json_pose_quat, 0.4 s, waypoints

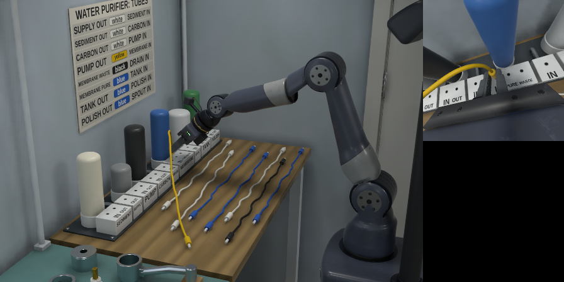R 688 -35 895, 72 1 -69, 0 -100 -1, 13. Base. Camera -53 1498 1526, 35 -87 -34, -93 -37 0
{"arm": {"position": [0.688, -0.035, 0.895], "rotation": [0.006, -0.920, 0.004, -0.391], "gripper": 0.013}, "base": [0.000, 0.000, 0.000]}

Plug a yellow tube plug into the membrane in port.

{"arm": {"position": [0.687, -0.033, 0.886], "gripper": 0.000}}
